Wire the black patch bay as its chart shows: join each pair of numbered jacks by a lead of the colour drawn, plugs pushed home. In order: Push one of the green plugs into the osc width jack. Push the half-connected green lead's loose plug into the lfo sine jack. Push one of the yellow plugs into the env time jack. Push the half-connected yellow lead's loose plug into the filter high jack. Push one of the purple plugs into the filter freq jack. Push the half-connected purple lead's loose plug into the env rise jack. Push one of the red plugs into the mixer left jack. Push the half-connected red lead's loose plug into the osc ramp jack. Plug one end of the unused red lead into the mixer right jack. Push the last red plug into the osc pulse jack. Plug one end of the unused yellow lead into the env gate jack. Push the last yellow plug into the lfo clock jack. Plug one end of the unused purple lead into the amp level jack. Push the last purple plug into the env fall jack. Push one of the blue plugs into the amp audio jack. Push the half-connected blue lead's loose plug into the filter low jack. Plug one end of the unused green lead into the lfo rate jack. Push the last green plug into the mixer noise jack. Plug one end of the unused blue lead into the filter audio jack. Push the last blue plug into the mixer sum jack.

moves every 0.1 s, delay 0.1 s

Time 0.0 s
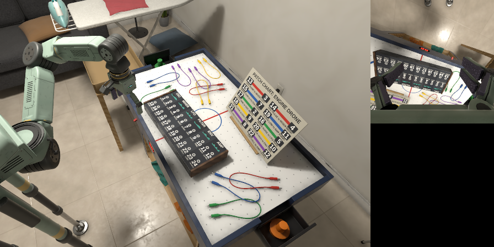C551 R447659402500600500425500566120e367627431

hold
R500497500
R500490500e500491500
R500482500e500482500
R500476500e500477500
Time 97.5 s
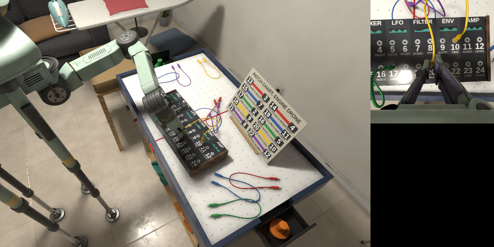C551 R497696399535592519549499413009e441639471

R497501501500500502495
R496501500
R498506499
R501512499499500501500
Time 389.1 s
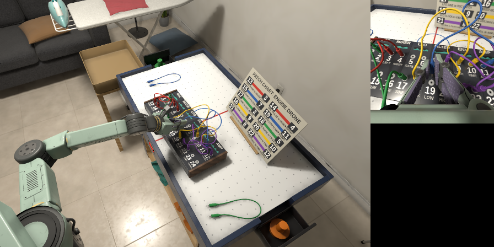C551 R496697410562559551563500423011e373671350

hold
R500503500
R499506500
R496506497
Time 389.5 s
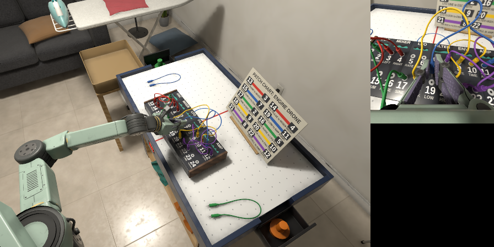C551 R496697410562559551564500423011e373671350

R492502494
R493502495
R497505497
R498506498
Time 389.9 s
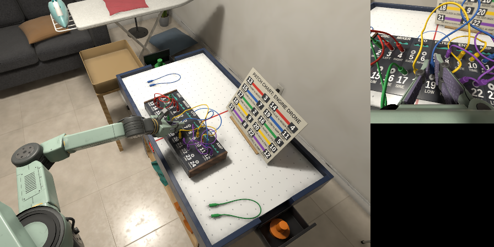C551 R494699408562559551564500423011e371673348

R497504498499501500500
R496504497495500505500
R496504497491500510500
R496504497489500514500
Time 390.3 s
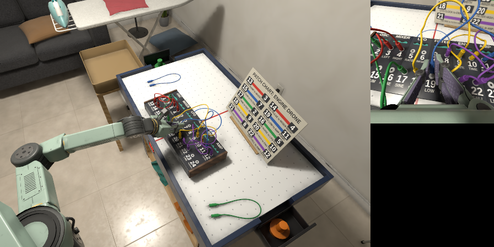C551 R493699408561562549563500422011e370672348

R497504497489500514500
R496503497489499514500
R497503498489500513500
R497502498489500514500
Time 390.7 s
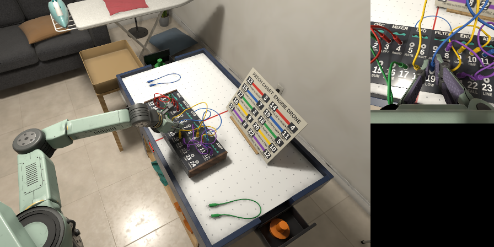C551 R493699407549578539563500423011e376660354

R498501498490500514500
R498501498490500513500
R498500498490500512500
R498500498493500508500
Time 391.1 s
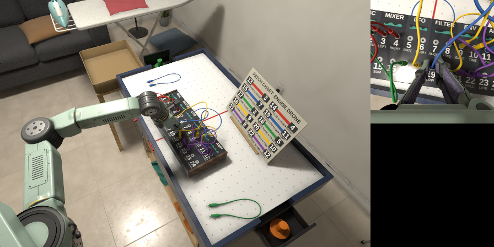C551 R492699407534590527563499422011e385651359

hold
hold
hold
R499501498499500501490
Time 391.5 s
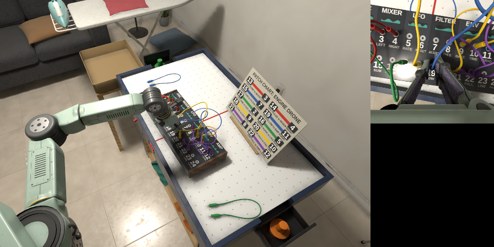C551 R492699407531592524563500422011e389649361

R499503499
R499506499
R499509499
R499510498
R499511499
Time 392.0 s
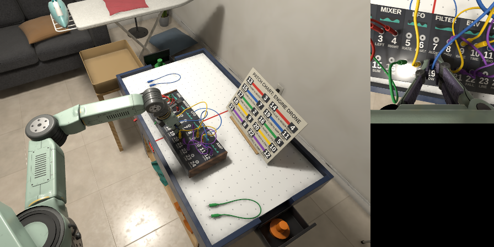C551 R492700407530592524563500422011e389649361

R499512499
R499512499
R499513499
hold
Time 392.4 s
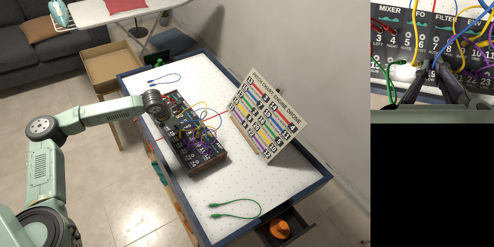C551 R492701407531592524563500422010e389650361

hold
R499507499
R499501499499500502510
R499500498
hold
R500499500
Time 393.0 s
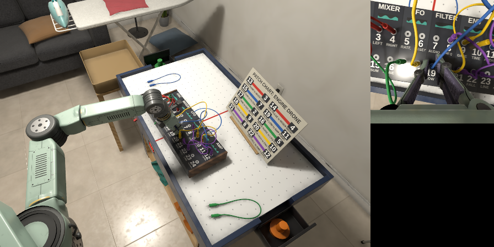C551 R492701407530592524563500422015e389650361

hold
hold
hold
R499496499
R498490498
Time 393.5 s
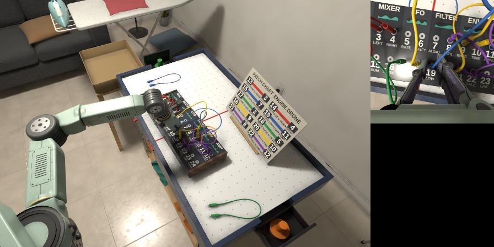C551 R492701407529593524563500422021e389649361

R495480496
R494470495499500501500
R495457496498500502500
R497445497498500502500
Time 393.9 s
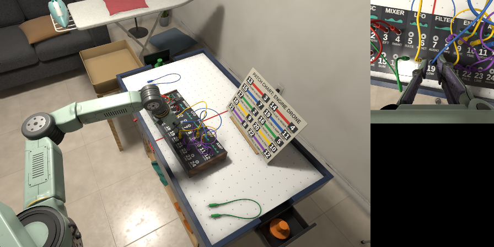C551 R490693405529593523563500422021e388645360

R498435498497500503500
R499429500497500504500
R501433500497500504500
R502442500497500504500
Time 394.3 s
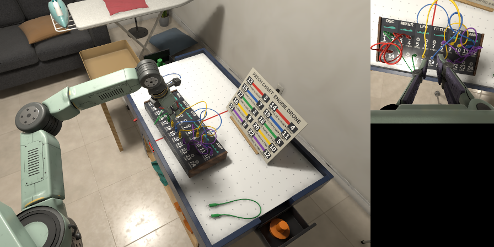C551 R489667405525595520563500422021e392631359

R501456500497500503500
R500473501
R500488501
R500496501
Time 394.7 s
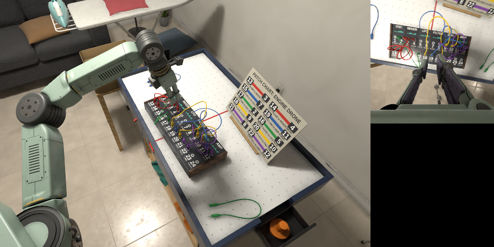C551 R489648404521596516563499422021e399621358

hold
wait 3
R500501500
hold
R500501500
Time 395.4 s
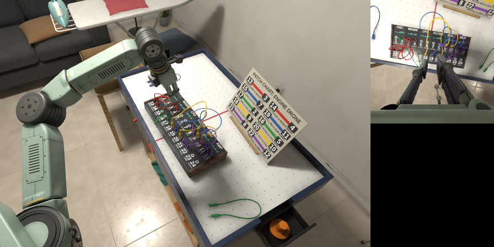C551 R489647405521596516563499422021e400620358

R500501500500500501500
hold
hold
B501502500
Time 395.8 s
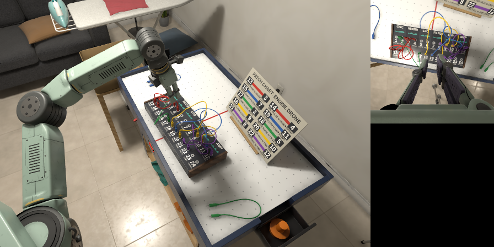C551 R489648405521596517563500422021e400620358

B504506500
B509512500
B514520500
B518526500
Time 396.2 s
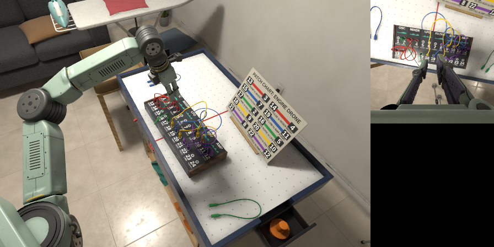C551 R488647408521596517563500422021e399620361

B522532500
B525536500
B527539500
B529542500
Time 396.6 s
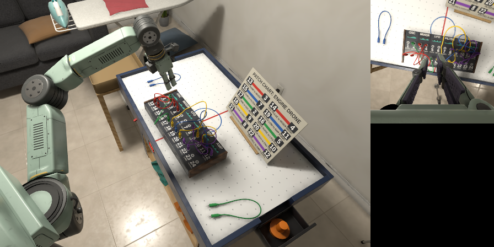C551 R484648424520596517563500422021e396620375

B529542500
B530543500
B528541500
B527538500
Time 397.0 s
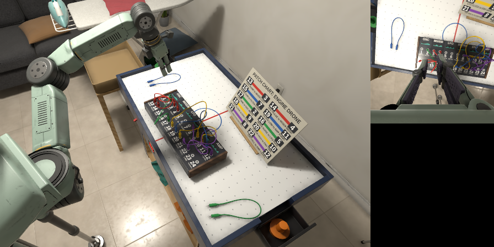C551 R479648445521596516563500422021e390620396

B524535500
B521530500
B517525500
B513519501
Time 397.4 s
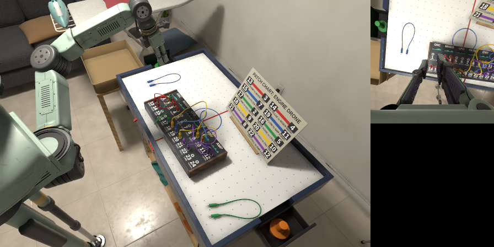C551 R474648462521596516563500422021e386620414

B509513500
hold
R500499499
hold
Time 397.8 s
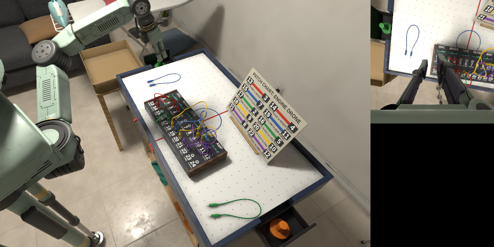C551 R473648467521596516563500422021e384620421

hold
hold
hold
hold
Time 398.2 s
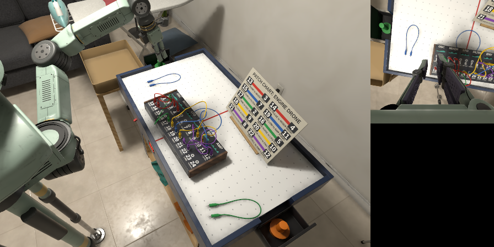C551 R473648467521596516563500422021e384620420

R503500493500501500505
R506501485500502501500
R512502472500503502500
R517502460499504503500
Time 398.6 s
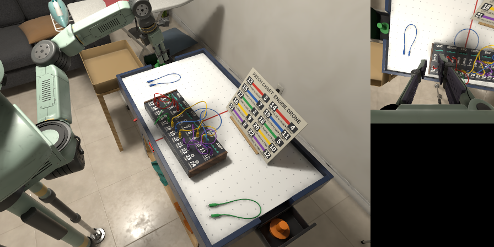C551 R475648463520597516561501421026e384620420

R523503446499506503500
R526504438499507503500
R527504435499507504500
R527504435498507504500
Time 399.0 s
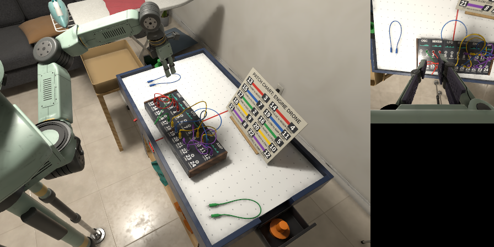C551 R484649440517598514555503416026e387616420

R527504434498507504500e531496503
R527505434498507503500e538506507
R528505433498507503500e543503504
R528505434498507503500
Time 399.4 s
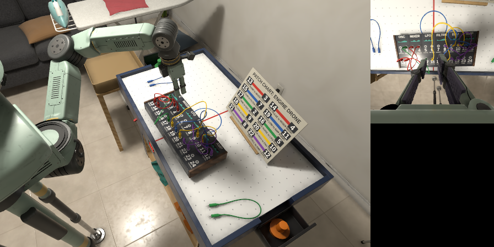C551 R496651413513599511546504411026e400615421

R528503434498507503500
R527504435498507503500e552499493
R527504435498507503500e557507493
R528505434498508503500e558504487
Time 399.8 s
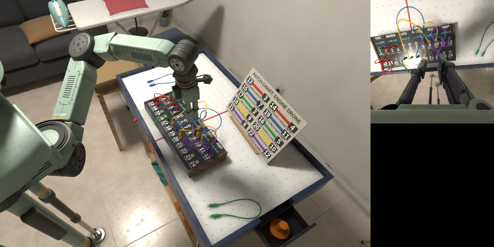C551 R507653386509599508537504407026e419612419

R528504434498508503500
R527504435498507503500
R527504434498507503500
R526505436498507503500
